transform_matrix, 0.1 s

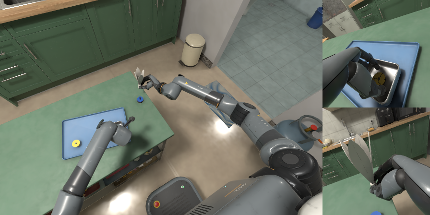R 754 -84 86, 41 71 -57, 89 -46 6, 6, tips 17 35 123, 25 59 126, 6 57 124, -14 43 57. L 587 158 28, 11 -14 -98, -80 -59 0, 26, tips 17 -17 124, 26 -75 125, 6 -44 74, -13 -40 66. Base. Camera 230 133 834, 39 -29 -87, -50 -87 6
right matrix: 0.217 0.888 0.406 0.754 0.535 -0.456 0.711 -0.084 0.817 0.063 -0.574 0.086; gripper: 0.006; thumb: 0.017 0.035 0.123; index: 0.025 0.059 0.126; middle: 0.006 0.057 0.124; ring: -0.014 0.043 0.057
left matrix: 0.585 -0.804 0.110 0.587 -0.791 -0.595 -0.144 0.158 0.182 -0.003 -0.983 0.028; gripper: 0.026; thumb: 0.017 -0.017 0.124; index: 0.026 -0.075 0.125; middle: 0.006 -0.044 0.074; ring: -0.013 -0.040 0.066
base: 0.000 0.000 0.000

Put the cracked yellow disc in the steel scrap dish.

right gripper: 0.000; thumb: 0.022 0.064 0.111; index: 0.023 0.039 0.117; middle: 0.006 0.043 0.117
left matrix: 0.585 -0.804 0.110 0.587 -0.791 -0.595 -0.144 0.158 0.182 -0.003 -0.983 0.036; middle: 0.006 -0.044 0.075
